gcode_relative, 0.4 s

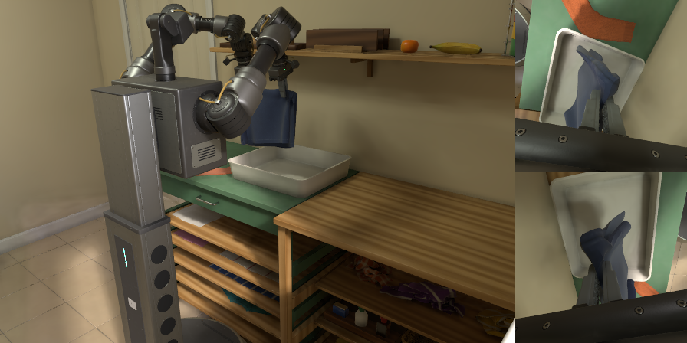R 606 -22 385, 23 3 -97, -96 -14 -23, 7. L 581 144 386, 23 4 -97, 96 14 23, 7. Base. Camera -795 -1186 704, 68 65 -34, 68 -73 -4

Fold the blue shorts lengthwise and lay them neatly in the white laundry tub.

T1 G91 G1 X10.6 Y-22.1 Z-4.6 A0.4 B-2.9 C-1.8 S4.5
T2 G91 G1 X16.5 Y-20.4 Z-5.0 A0.2 B-2.9 C-2.3 S5.0
